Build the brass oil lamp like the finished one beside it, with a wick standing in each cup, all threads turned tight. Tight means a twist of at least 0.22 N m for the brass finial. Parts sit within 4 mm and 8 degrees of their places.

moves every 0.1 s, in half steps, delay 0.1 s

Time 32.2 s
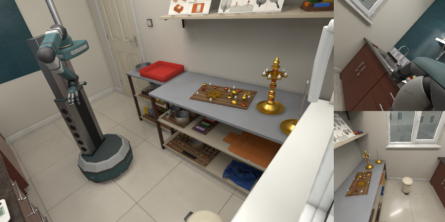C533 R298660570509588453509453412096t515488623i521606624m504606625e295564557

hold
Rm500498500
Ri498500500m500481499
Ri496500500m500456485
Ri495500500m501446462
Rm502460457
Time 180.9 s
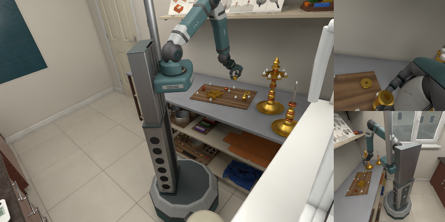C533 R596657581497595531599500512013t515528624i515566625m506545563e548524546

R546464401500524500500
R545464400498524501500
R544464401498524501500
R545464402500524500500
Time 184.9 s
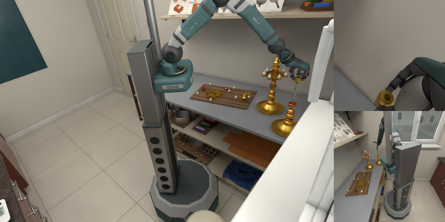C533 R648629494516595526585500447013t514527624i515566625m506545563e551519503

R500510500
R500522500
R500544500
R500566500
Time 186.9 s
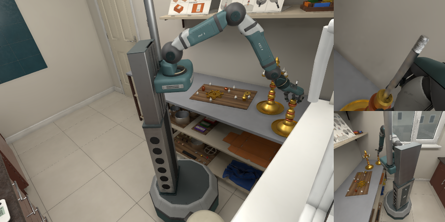C533 R647663492517595526585500447022t515521624i515572625m506543569e565540499

R467488455500510500500
R461490464500508500500t500499500
R459496488
R459502522500496500500
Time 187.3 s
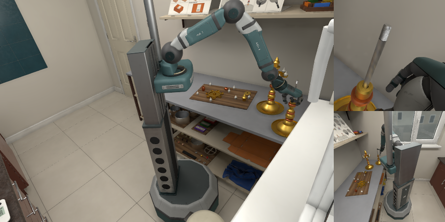C533 R640661486518595525582500442022t515521624i515573625m506543574e562535496

R458508554498490501500
R455512578500486500500
R454514589501484502500
R451516596501484502500
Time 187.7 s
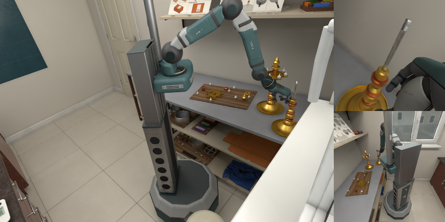C533 R630663500516595526586500450023t515521624i515573625m506543574e562533502

R450516597500482500500
R451514598500480500500
R452514597500480500500
R451514598500480500500
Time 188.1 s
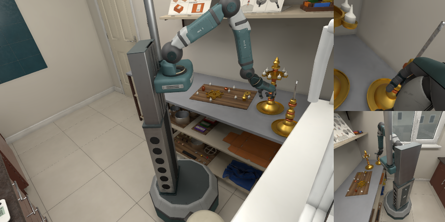C533 R618666520512595528593500463023t515520624i515573625m506543574e562532513

R451516598501478502500
R451516598501478502500
R449516600500476500500
R449514600500476500500
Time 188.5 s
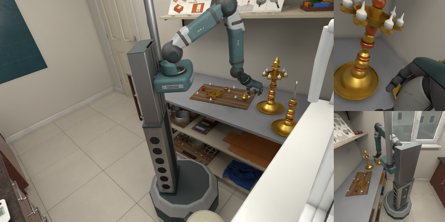C533 R607670540507595530598500479023t515520624i515573625m506543574e562534525

R452514600500476500500
R451514598500476500500
R449514600500474500500
R449514600500474500500
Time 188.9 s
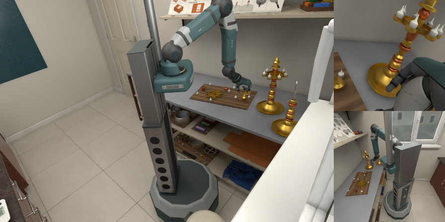C533 R596673561501595530600500498023t515520624i515573625m506543574e559536539

R449516600501474502500
R449516600501474502500
R448514598502474499500
R448514598502474499500
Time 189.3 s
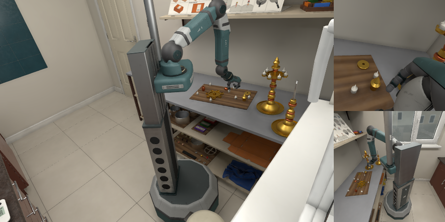C533 R585676581495595530599500517023t515520624i515573625m506543574e554539553

R448514598501474502500
R446514599501474502500
R448514598502476499500
R448514598500476500500
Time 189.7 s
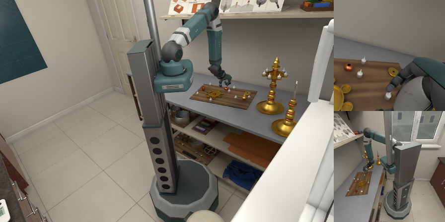C533 R574679601490595529594500535023t515520624i515573625m506543574e547543566

R447514596500476500500
R448512598500478500500
R447514596501478502500
R447514596501480502500
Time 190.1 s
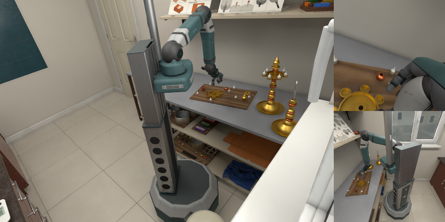C533 R561683624484595526585500553023t515520624i515573625m506543574e538547576

R447514596502480499500
R450514591502482499500
R455512580500484500500
R465508563500488500500
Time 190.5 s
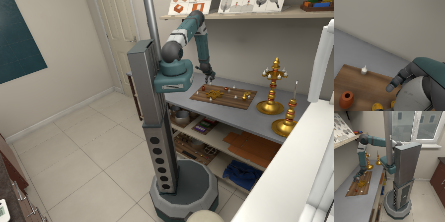C533 R551686643480595523577500563023t515520624i515573625m506543574e529553584

R475506543500492500500
R485502526
R493500510502498499500
R498500501
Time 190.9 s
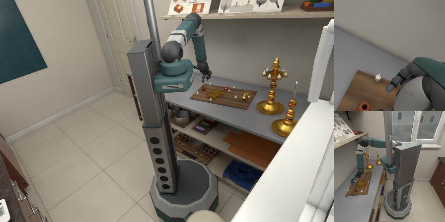C533 R549687647480595523575500566023t515520624i515573625m506543574e526555586

hold
hold
hold
R494510505
R488522511500498500500
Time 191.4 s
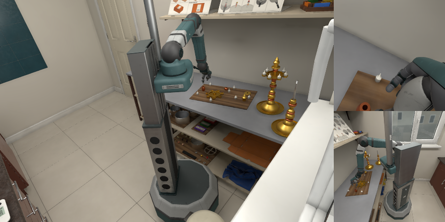C533 R548687648480595523575500566023t515520624i515573625m506543574e526556587

R484540519500496500500
R483554520500496500500
R486558515500496500500
R493554508
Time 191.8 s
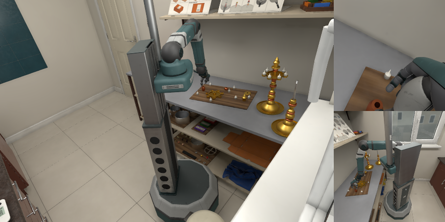C533 R545698651479595522573500568023t515520624i515573625m506543574e525566590

R497542502
R500530500t500504500i500496500
R500516500
Rt500504500
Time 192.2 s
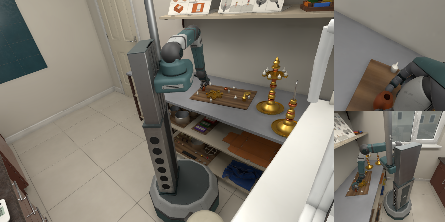C533 R545705652479595522573500568018t515523624i515570625m506543574e525573590

Rt500500501i500496500
R502500499t500498500
Ri500496500
Rt500504500i500499500
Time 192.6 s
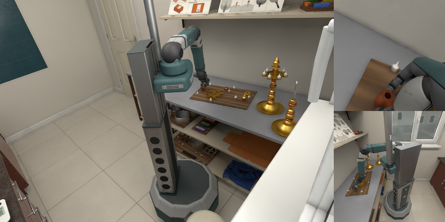C533 R545705652479595523573500568018t515522624i515567625m506543574e525573590

Rt501509499i501496499m500500498
Rt501512498i501492498m500500497
Rm500500497
Rt500510498i501489497m500500497
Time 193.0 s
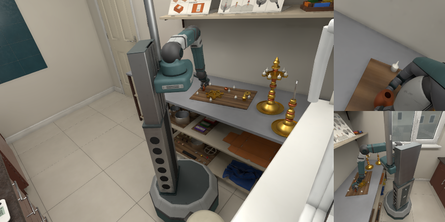C533 R545705652479595523573500568014t516526624i516567625m507543571e525573590

Rm500500497
Rm500500497
Rm500500497
hold
Ri501490498m500500497
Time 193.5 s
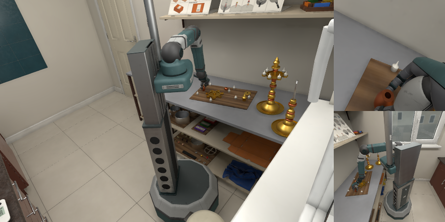C533 R545705652479595523573500568014t515526624i515566625m507544567e525573590

R500498500
R500492500
R499482498m500501498
R500462497
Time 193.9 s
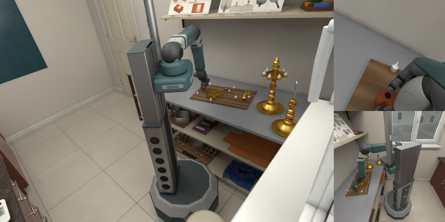C533 R545703652479595523573500568015t515526624i515566625m507544564e525572590

R504442495
R512428479500504500500
R524422458500508500500
R537430436500512500500
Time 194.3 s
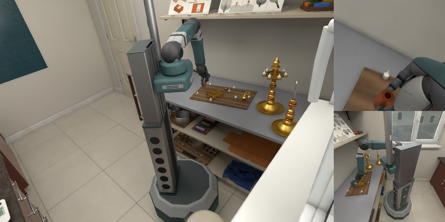C533 R547689647480595524575499566015t515525624i515566625m507545563e526557587

R545444420500516500500
R549452412498518501500
R551452410498520501500
R552452409500520500500
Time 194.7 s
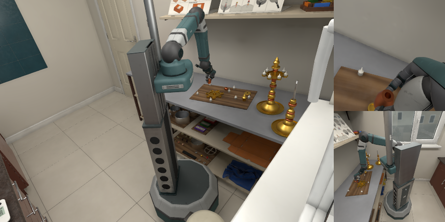C533 R558678629483595526583500556015t515526624i515566625m507545563e533544578

R554452408500520500500
R554452408498522501500
R554452411498522501500
R554454411500522500500
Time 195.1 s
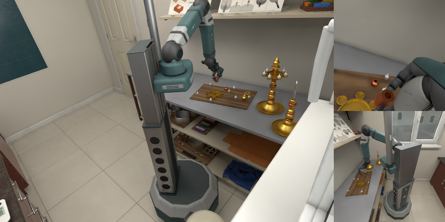C533 R571666608487595529592500540015t515526624i515566625m507545563e539532566

R554454408499522498500
R554452405500524500500
R553452406498524501500
R554454408498524501500
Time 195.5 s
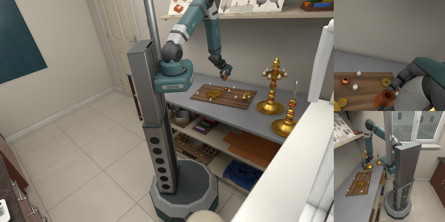C533 R581657591492595530597500525015t515526624i515566625m507545563e542522553

R556456407500524500500
R557458406500526500500
R557460406500526500500
R557460406499524498500
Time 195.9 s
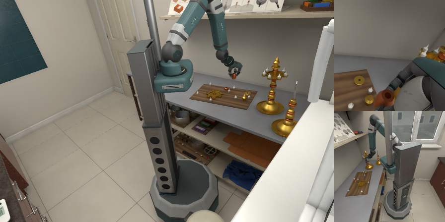C533 R592648573498595532600500506015t515526624i515566625m507545563e542515539

R559462405499524498500
R559466405498526501500
R558468403498524501500
R559468402499524498500
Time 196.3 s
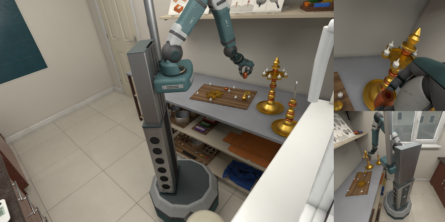C533 R605640553503595531599500488015t515526624i515566625m507545563e541510527

R560470403499524498500
R560472403500524500500
R559472402500522500500
R559472402499520498500
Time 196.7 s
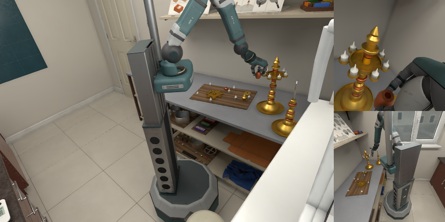C533 R618634533509595530596500471015t515526624i515566625m507545563e541509518

R559472402499520498500
R558472403500520500500
R559470405500518500500
R559470405500518500500
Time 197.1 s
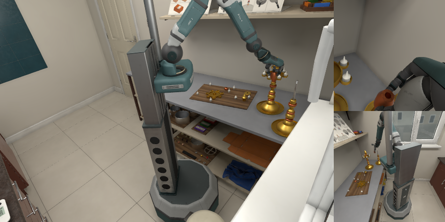C533 R631628514513595528591500458015t515526624i515566625m507545563e543510510

R556472404500516500500
R552474409499514498500
R548476420499512498500
R535482439500510500500
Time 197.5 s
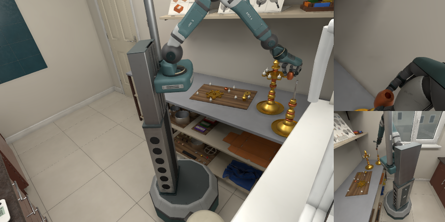C533 R643623495516595527585500448015t515526624i515566625m507545563e545513504

R520488460500506500500
R509494478
hold
hold
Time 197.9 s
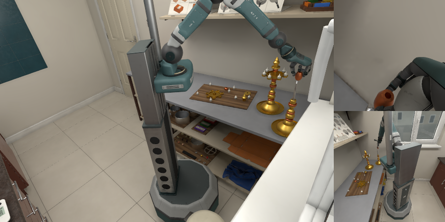C533 R646621490517595526584500445015t515526624i515566625m507545563e546514502

R500498500
R501498502
R503502508
R508504514500498500500
R510504517500496500500
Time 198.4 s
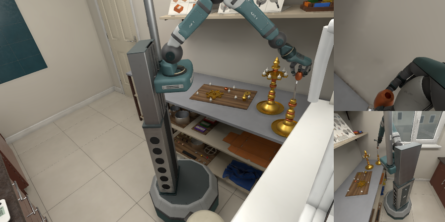C533 R647622492516595526584500446015t515526624i515566625m507545563e547515502

R509504516
R504506509t499510497i502490497
R501510504
R500510503
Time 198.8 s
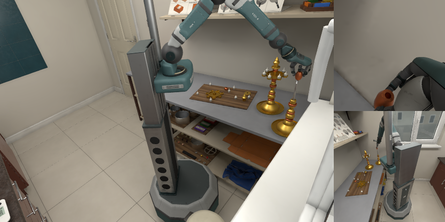C533 R649623494516595527585500447015t514525624i515566625m507545563e549516503

R498510501
R500510500
R500510500t502510498
R500506500
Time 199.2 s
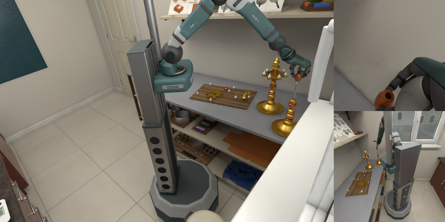C533 R649626494516595527585500447015t513525624i516566625m507545563e550517503

hold
hold
R500510500
R500526500
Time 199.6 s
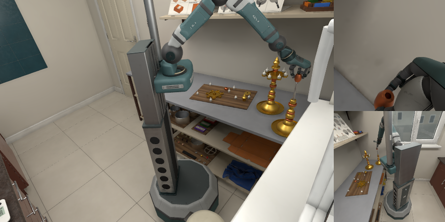C533 R648627494516595527585500447015t514525624i516566625m507545563e550518503

R500546500
R500562500
R500574500
R500580500
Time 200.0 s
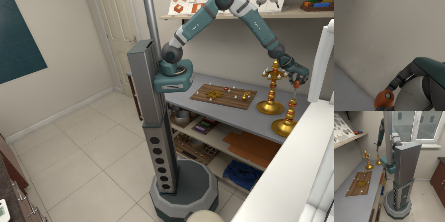C533 R649642494516595527585501447015t514525624i516566625m507545563e556525502

R500570500
R499556498
R497538500t502511498i501491498
R499524498t502508499i501493499
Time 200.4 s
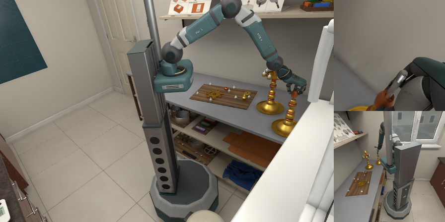C533 R648652494516595527585500447015t514525624i516566625m507545563e561533501

R500512500t500503500i500498500
R500506500t499498500i500501500
Rt499497500i500503500
Rt499495500i500505500
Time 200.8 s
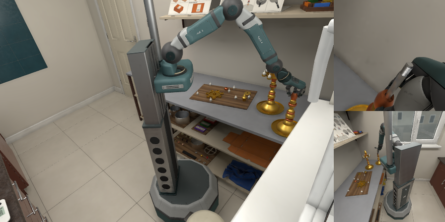C533 R649654494516595527585500447019t514523624i515569626m507545563e562534501

Rt500495500i500506500m500499505
Rt501497500m500500506
Rm500500506
R494498492m500500506
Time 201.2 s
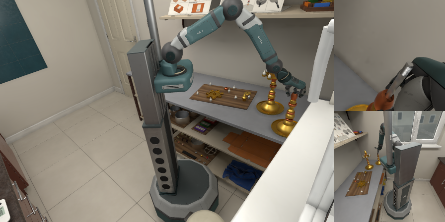C533 R649654494516595527585500447025t515519624i515574626m507544569e562534501

R487496479500504500500m500499505
R476490463500508500500
R466488451500510500500
R459492461500508500500
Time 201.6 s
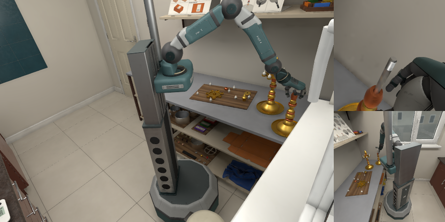C533 R644652487518595526582500443025t515519624i515574626m507543574e560531498

R456500488t500502500i499499500m500500501
R453510524500498500500t500505500i499495500
R450518554500492500500t500505500i500495500
R450524577498486501500t500505500i500495500
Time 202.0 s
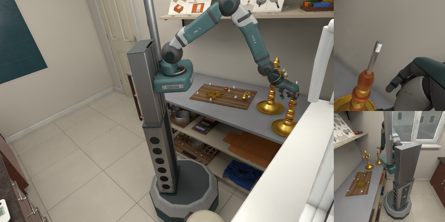C533 R632655493517595526584500445018t515524624i515570626m507543574e558528499

R449528590500484500500i501495499m500501499
R452530597500482500500t500499500i500499500m499501500
R458532601500480500500t500501500
R464532603501478502500m500500501
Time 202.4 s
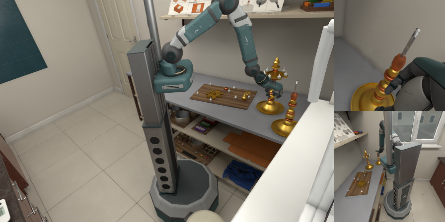C533 R623660510514595527590499456016t515525624i515568625m506544574e559528507

R468534605501478502500t500501500
R472534607501478502500
R475534611500476500500
R476534609500476500500
